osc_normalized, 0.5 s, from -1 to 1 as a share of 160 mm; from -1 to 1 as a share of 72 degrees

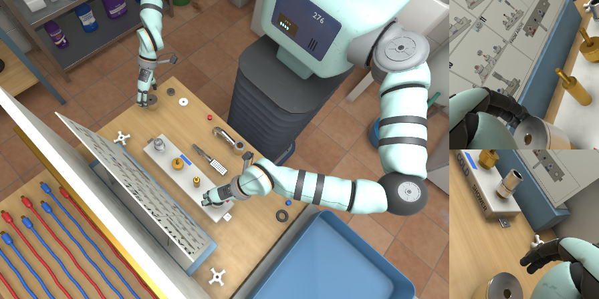R 425 -290 64, 0 0 -100, 91 41 0, 68, tips 13 -1 104, 20 79 105, 5 79 105. L 513 153 119, 0 0 -100, -89 45 0, 41, tips 13 -11 105, 21 -64 106, 5 -64 105. Base. Camera 653 234 881, -32 -21 -92, -71 70 9

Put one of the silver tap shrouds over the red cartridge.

[0.000, 0.000, 0.000, 0.000, 0.000, 0.000, -0.69, 0.000, 0.000, 0.000, 0.000, 0.000, 0.000, 0.000, 0.000, 0.000, 0.007, 0.001, -0.052, 0.020, -0.006, 0.000, 0.35, 0.000, 0.000, 0.000, 0.000, 0.000, 0.000, 0.000, 0.000, 0.000, 0.000, 0.000, 0.000]
